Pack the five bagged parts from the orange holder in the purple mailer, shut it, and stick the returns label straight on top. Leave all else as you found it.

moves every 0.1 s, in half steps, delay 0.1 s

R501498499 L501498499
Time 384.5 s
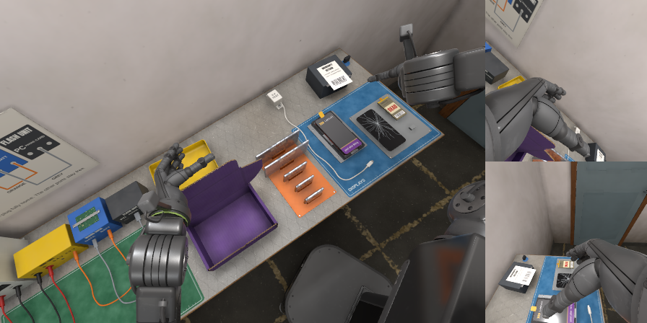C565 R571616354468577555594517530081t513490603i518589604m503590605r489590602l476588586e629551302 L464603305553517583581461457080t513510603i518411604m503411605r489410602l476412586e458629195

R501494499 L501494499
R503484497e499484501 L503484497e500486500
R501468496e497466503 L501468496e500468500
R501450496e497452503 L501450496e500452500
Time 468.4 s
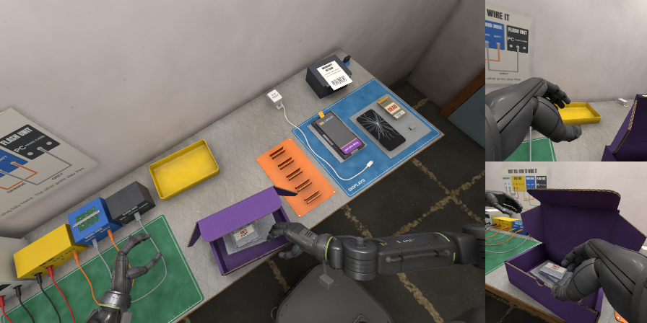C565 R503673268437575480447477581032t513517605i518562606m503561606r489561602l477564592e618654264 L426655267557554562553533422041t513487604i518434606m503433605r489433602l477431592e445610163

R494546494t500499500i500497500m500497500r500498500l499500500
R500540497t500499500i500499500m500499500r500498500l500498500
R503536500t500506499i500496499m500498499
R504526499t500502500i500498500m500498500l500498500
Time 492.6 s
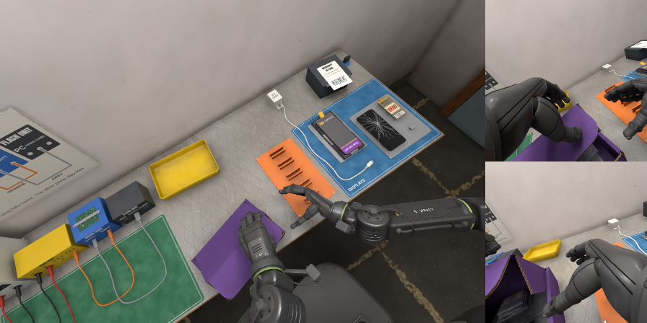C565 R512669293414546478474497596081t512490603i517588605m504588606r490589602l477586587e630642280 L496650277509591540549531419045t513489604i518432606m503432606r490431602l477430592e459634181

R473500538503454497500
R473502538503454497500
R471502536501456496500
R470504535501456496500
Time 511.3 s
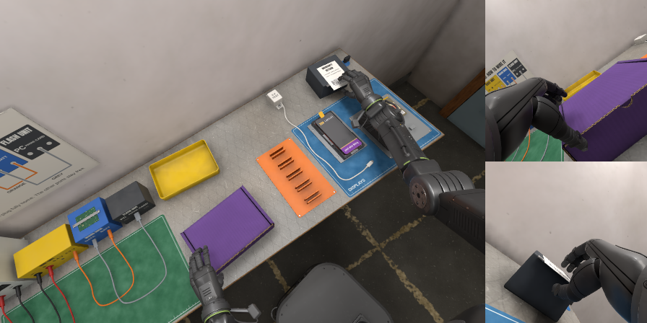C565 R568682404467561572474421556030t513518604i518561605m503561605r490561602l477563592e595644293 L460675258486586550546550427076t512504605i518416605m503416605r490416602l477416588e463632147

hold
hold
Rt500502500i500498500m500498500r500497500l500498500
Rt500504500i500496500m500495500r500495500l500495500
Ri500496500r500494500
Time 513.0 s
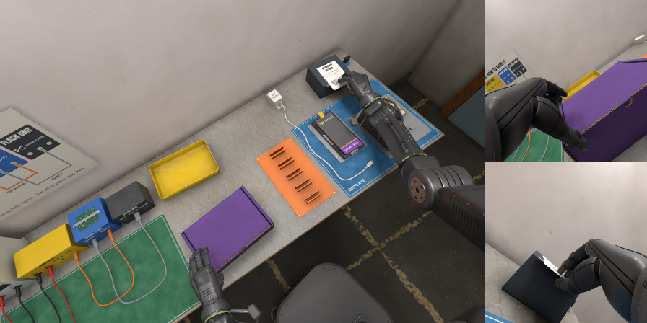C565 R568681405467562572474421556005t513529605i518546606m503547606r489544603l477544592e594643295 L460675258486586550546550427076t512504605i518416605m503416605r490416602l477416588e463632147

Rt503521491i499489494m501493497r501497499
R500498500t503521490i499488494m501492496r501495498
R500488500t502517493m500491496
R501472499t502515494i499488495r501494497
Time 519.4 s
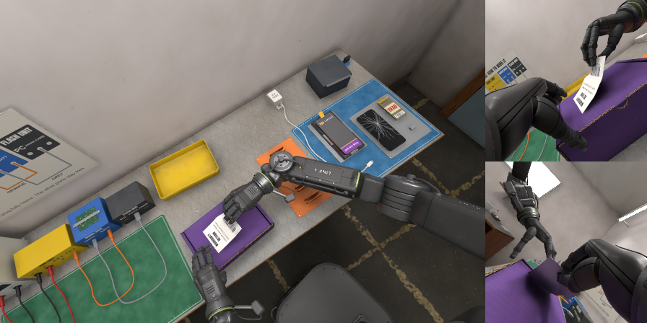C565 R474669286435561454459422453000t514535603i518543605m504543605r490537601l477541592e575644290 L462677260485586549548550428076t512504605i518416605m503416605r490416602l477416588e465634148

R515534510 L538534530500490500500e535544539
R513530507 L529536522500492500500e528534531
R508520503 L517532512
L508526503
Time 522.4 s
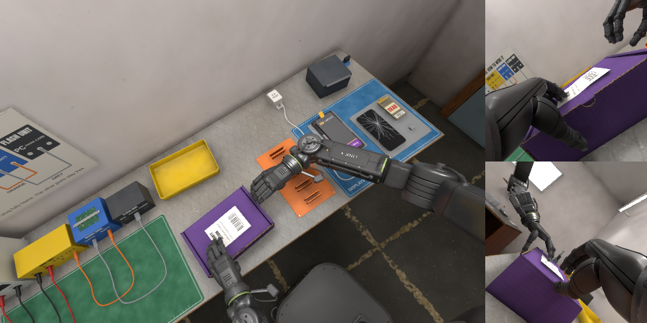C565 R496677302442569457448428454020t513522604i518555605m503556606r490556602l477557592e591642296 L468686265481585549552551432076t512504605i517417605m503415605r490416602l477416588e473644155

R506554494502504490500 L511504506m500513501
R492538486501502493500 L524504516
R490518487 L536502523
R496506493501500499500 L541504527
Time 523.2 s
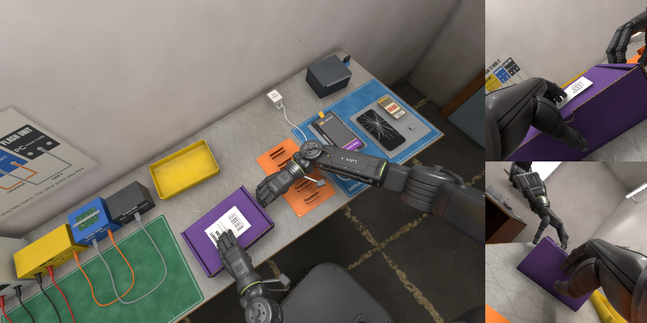C565 R498688301447574459441433455020t513523604i518555605m503555606r490556602l477557592e589643294 L477685271481585549553551432075t512504605i517417605m502417605r490416602l477416588e478649161

L545508532
L543506530m503511500
L539506529
L534506523m502509500
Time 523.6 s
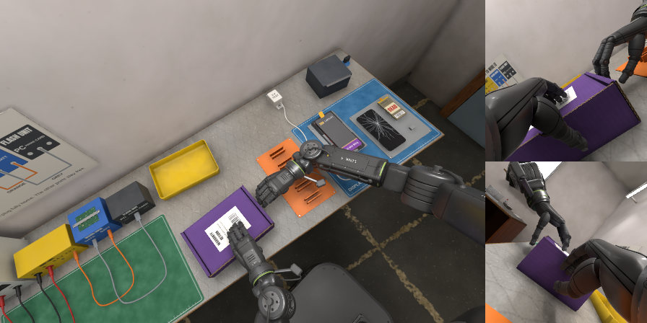C565 R498688302447574459441433455020t513523604i518555605m503555606r490556602l477557592e589643294 L484685277481585549553551432074t512504605i517417605m503418605r490416602l477416588e482652167

L524506516
Lm501508501
Lm501507501
Lm501506501
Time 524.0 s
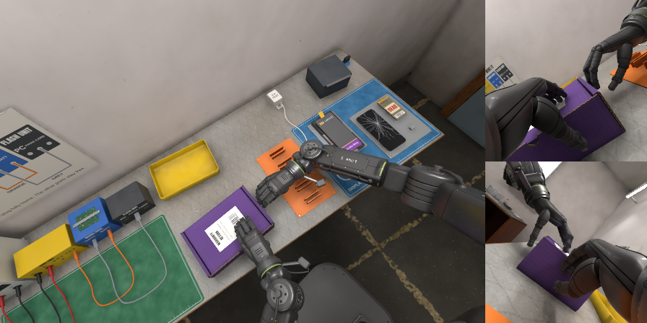C565 R498688302447574459441433455020t513523604i518555605m503556606r490556602l477557592e589643294 L488685280481585549552551432074t512504605i517417605m504419605r490416602l477416588e485654171

hold
Lm501506501
Lm501505501
hold
R499500499 L501506499m501505501
Lm500504501
hold
Lm500504501
hold
Lm501503501
R504498501t500494500i500506500m500507499r500506500l500506500 L501498496t500506498i500494499m501497501r500494500l500496498
R510494507t500489500i500512500m500514499r500512500l500511500 L504482493m501495501
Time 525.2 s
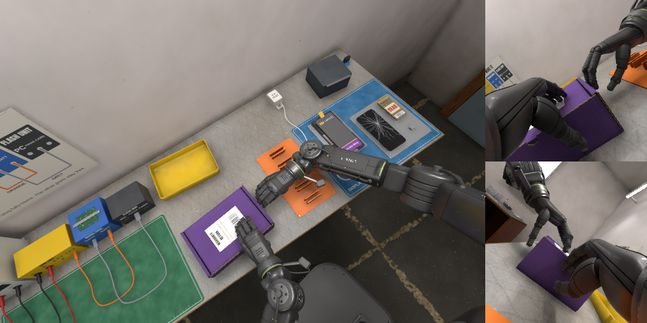C565 R498688302447574459441433455020t513523604i518555605m503555605r490556602l477558592e589643294 L489685280481585549552551432075t512505605i517417605m504417606r490416602l477416588e485654171

R521484513t500484500i500516500m500520499r500513501l500516500 L500460480m500495500
R532472513t500485500i500515500m500523498r500514500l500514499 L489438466m499496500e469482474
R541456508i500509500m500510500e548494506 L470432446m499497499e452470457
R544442499m500501501 L446436433e440456438
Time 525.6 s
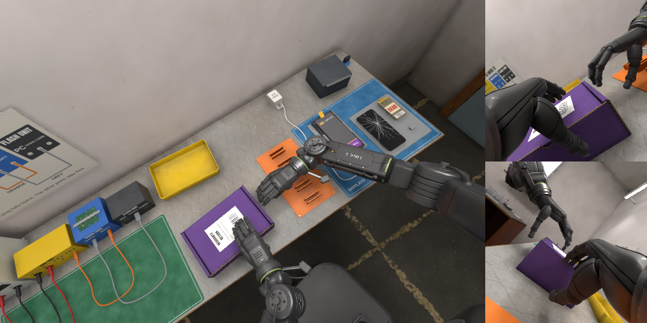C565 R502685304447574459441433455058t513506605i518573605m503579604r490573602l476576592e592642295 L488678276482586548553550431080t512510603i517411604m504411606r490410602l477412586e483652168

R544432493m500496501 L426442424e436444426
R544428491m500497501 L418446421e433432420
R545426489 L416448420e436422417
R547426491 L418448418e442412417
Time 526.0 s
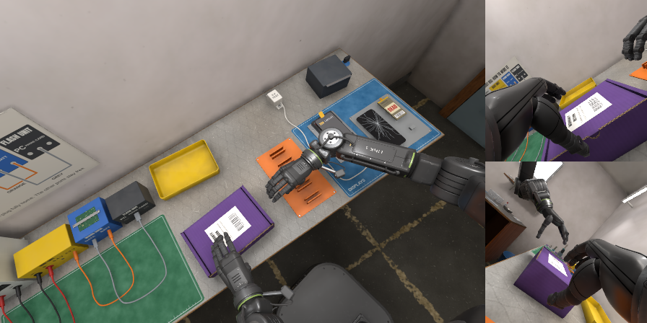C565 R510673303447575460441434454060t513503604i518575605m503576605r490576602l477577591e605640297 L475667263482586548553550431080t512510603i517411604m503410605r490410602l477412586e471643156

R544430491 L420450421e447402420
R538440491 L425450426
R530452493 L436458437
R523466495 L451468453
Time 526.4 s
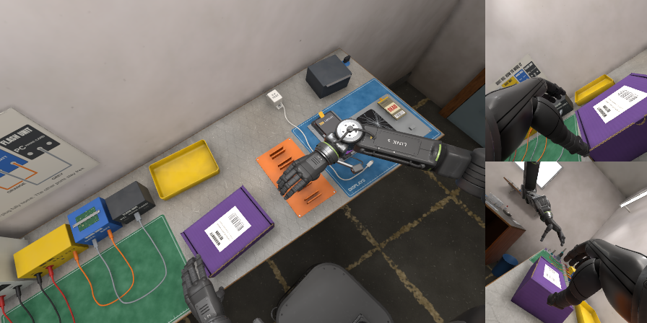C565 R517662302447575460441433455060t513503604i518575605m503576605r490576602l477577591e616634299 L460659250482586548552550431080t512510603i517411604m503410605r490410602l477412586e461626141

R514478497 L469480471
L486490486
hold
hold
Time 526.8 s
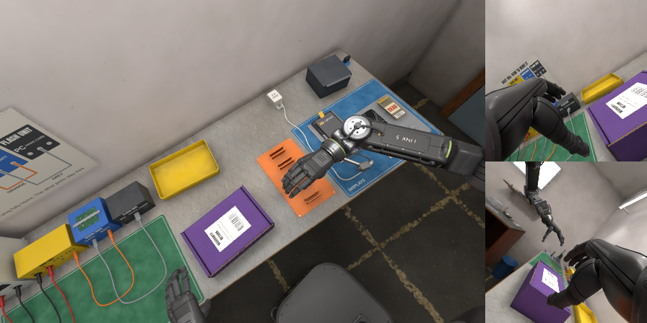C565 R519658302447574459441433455060t513503604i518575605m503576605r490576602l477577591e620632299 L455655245482586548553550431080t512510603i517411604m503410605r490410602l477412586e458616135

hold
hold
hold
hold
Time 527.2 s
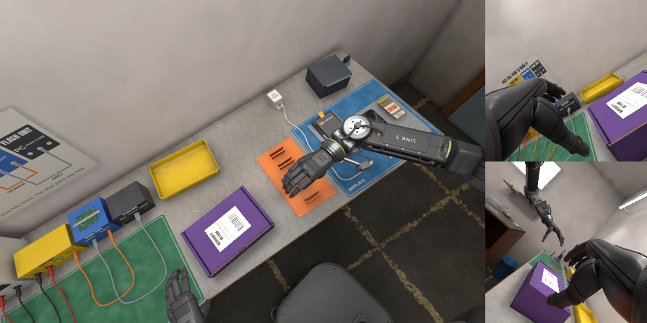C565 R519658302447574459441433455060t513503604i518575605m503576605r490576602l477577591e619632299 L455655245482586548553550431080t512510603i517411604m503410605r490410602l477412586e458615135

hold
hold
hold
hold
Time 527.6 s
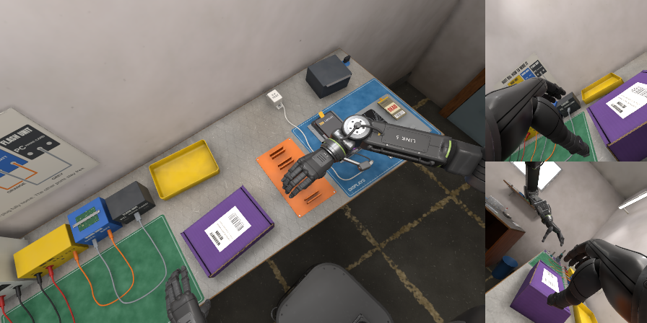C565 R519658302447574459441433455060t513503604i518575605m503576605r490576602l477577591e619632299 L455655245482586548553550431080t512510603i517411604m503410605r490410602l477412586e458615135

done
